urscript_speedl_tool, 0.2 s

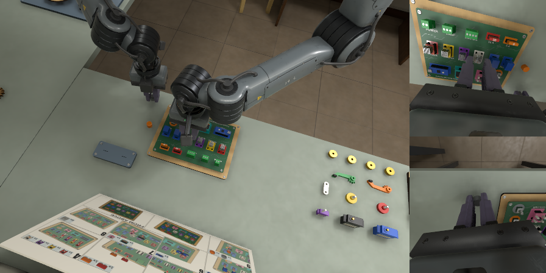R -109 670 469, 0 100 0, 99 0 -11, 15. L 8 639 331, 0 100 0, -96 0 27, 21. Base. Camera 703, 7 89 45, 100 -8 0

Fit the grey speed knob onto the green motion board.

speedl(in_tool([-0.088, 0.175, -0.100, 0.00, 0.00, 0.00]), a=5) # right
rq_move(255) # right
speedl(in_tool([0.006, -0.127, -0.069, -0.02, 0.00, -1.23]), a=5) # left
rq_move(174) # left
set_base([0.000, 0.000, 0.00])
